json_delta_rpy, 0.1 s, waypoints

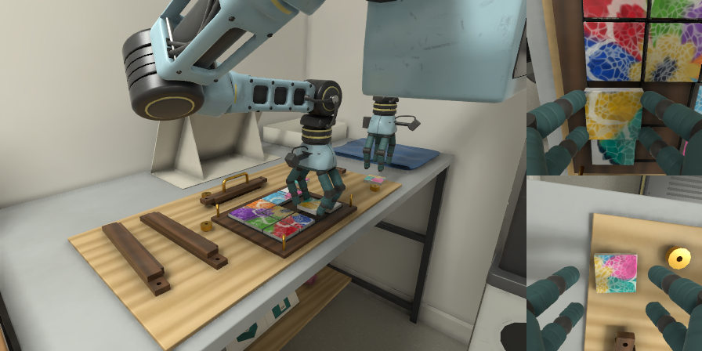R 270 -337 67, 0 0 -100, -13 99 0, 58, tips 19 -37 131, 19 37 131, -19 37 131, -19 -37 131. L 272 -26 48, 0 0 -100, 100 0 0, 44, tips 19 30 130, 19 -31 131, -19 -31 131, -19 30 131. Base. Camera -76 490 332, 65 -68 -34, -72 -69 -1

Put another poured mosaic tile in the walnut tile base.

{"right": {"position": {"x": 1.5, "y": 1.0, "z": -22.5}, "rotation": {"roll": 0.0, "pitch": 0.0, "yaw": 0.2}, "grip": 0.51, "thumb": {"thumb_x": 0.0, "thumb_y": -0.1, "thumb_z": 0.0}, "index": {"index_x": 0.0, "index_y": -0.5, "index_z": 0.0}, "middle": {"middle_x": 0.0, "middle_y": -0.6, "middle_z": 0.0}, "ring": {"ring_x": 0.0, "ring_y": 0.5, "ring_z": 0.0}}, "left": {"position": {"x": -0.8, "y": -1.2, "z": -8.9}, "grip": 0.27, "thumb": {"thumb_x": 0.0, "thumb_y": -11.2, "thumb_z": -2.2}, "index": {"index_x": 0.0, "index_y": 20.1, "index_z": -4.9}, "middle": {"middle_x": 0.0, "middle_y": 20.1, "middle_z": -4.9}, "ring": {"ring_x": 0.0, "ring_y": -18.1, "ring_z": -4.3}}, "base": {"forward": 0.5, "left": 0.1, "turn_left": 0.0}}
